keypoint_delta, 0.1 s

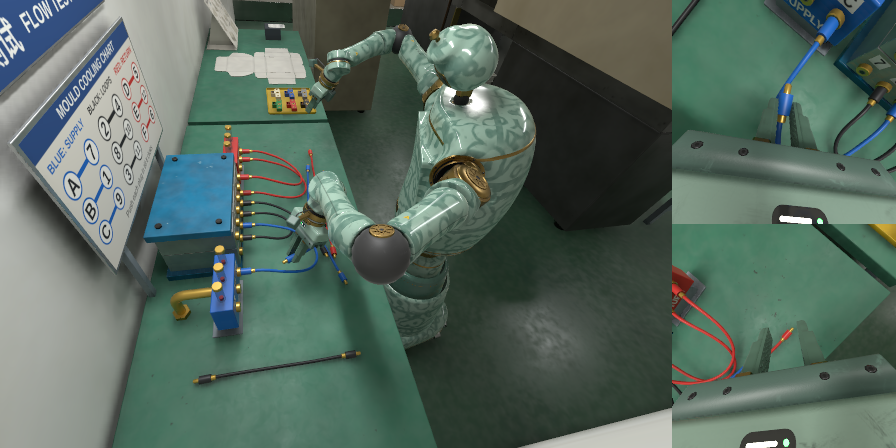R -44 583 1134, -42 88 20, 43 1 90, 34. L -54 672 492, -37 89 -27, -59 0 81, 17. Base. Camera 790, 6 74 67, 100 -9 0

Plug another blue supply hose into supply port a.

R500500500500500500500499500 L485495440503499503478499527 B500500500
